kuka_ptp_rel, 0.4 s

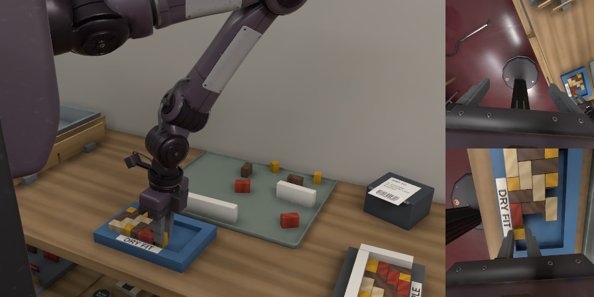R joints 47 107 -116 135 -19 -27 -119, 145 -349 911, 8 5 -100, 52 -86 -1, 19. L joints 161 11 -133 120 -34 49 -163, 374 41 1257, 0 0 -100, 0 -100 0, 110. Torso joints 878. Base. Camera -606 -36 1470, 78 -48 -41, -52 -86 1

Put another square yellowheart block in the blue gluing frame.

R: PTP_REL {A1 -0.32, A2 -2.49, A3 -0.82, A4 -0.87, A5 1.40, A6 -1.24, A7 0.53}
R: GRIP(15.5)
L: PTP_REL {A1 0.05, A2 0.09, A3 -0.03, A4 0.09, A5 0.00, A6 -0.02, A7 -0.02}
